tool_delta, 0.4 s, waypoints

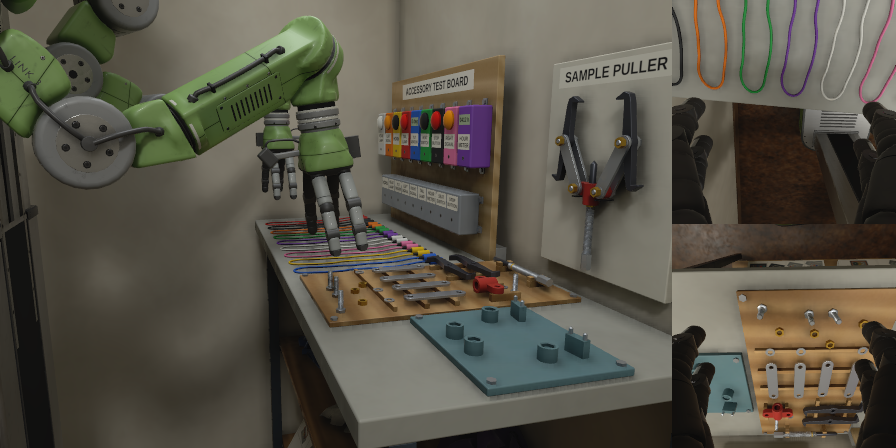R -3 149 730, 13 99 3, -25 0 97, 126, tips 18 -74 147, 18 74 147, -18 74 147, -18 -74 147. L -137 140 1201, 0 100 0, 31 0 -95, 126, tips 18 74 147, 18 -74 147, -18 -74 147, -18 74 147. Base. Camera 259, 0 18 98, 100 1 0

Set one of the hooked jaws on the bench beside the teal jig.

R493500495501500505500t500504500i500496500m500496500r500504500 L499501499500500500500 B500500500
